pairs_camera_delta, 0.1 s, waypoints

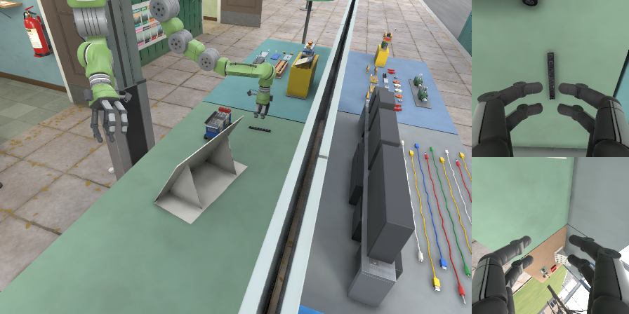R -368 -68 863, 26 96 -13, 72 -28 -64, 59, tips 19 -38 147, 18 38 147, -18 37 146, -18 -38 146. L 138 -222 1597, -6 79 61, 34 -56 76, 21, tips 18 19 130, 18 -19 130, -18 -19 131, -18 19 130. Base. Camera 880, 5 -79 -61

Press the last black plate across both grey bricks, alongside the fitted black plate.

R: position x=+0 y=+0 z=+0 rotation rx=+0.5 ry=+0.0 rz=+0.2 grip=-1 thumb thumb_x=+0 thumb_y=+0 thumb_z=+0 index index_x=+0 index_y=+0 index_z=+0 middle middle_x=+0 middle_y=+0 middle_z=+0 ring ring_x=+0 ring_y=+0 ring_z=+0 | L: position x=+9 y=+11 z=+10 rotation rx=+0.5 ry=-1.8 rz=-2.4 grip=+1 thumb thumb_x=+0 thumb_y=+0 thumb_z=+0 index index_x=+0 index_y=+0 index_z=+0 middle middle_x=+0 middle_y=+0 middle_z=+0 ring ring_x=+0 ring_y=+0 ring_z=+0 | base forward=+0 left=+0 turn_left=+0.0
